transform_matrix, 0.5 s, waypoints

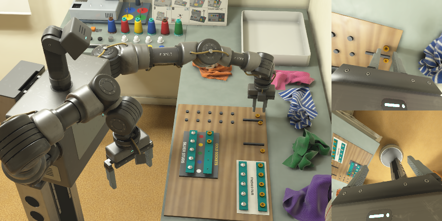R 372 -212 456, 0 0 -100, -50 -86 0, 110. L 584 619 54, 0 0 -100, 97 24 0, 31. Base. Camera 790 -994 1452, -28 70 -66, 94 35 -3
right matrix: 0.864 -0.504 0.003 0.372 -0.504 -0.864 -0.001 -0.212 0.003 -0.001 -1.000 0.456; gripper: 0.110
left matrix: -0.243 0.970 0.001 0.584 0.970 0.243 -0.004 0.619 -0.004 0.000 -1.000 0.054; gripper: 0.031
base: 0.000 0.000 0.000

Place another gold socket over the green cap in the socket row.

left matrix: -0.245 0.970 0.001 0.582 0.970 0.245 -0.002 0.618 -0.002 0.000 -1.000 0.021
